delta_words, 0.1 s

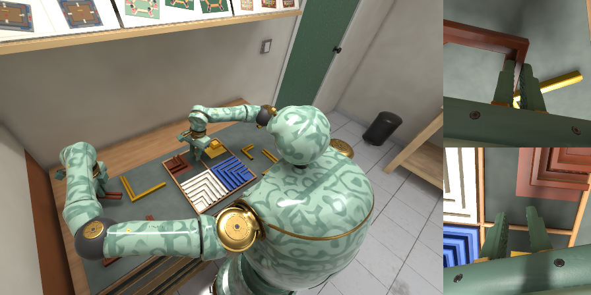R -75 684 613, -10 99 -14, -82 0 57, 24. L -412 691 413, -1 100 0, -3 0 100, 9. Base. Camera 773, 5 71 70, 100 -7 0

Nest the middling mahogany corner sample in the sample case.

R right 41 down 2 away 17 tipaway 1 ccw 12 tipright 1 L right 49 up 3 away 28 cw 24 tipright 1 close 9 B500500500
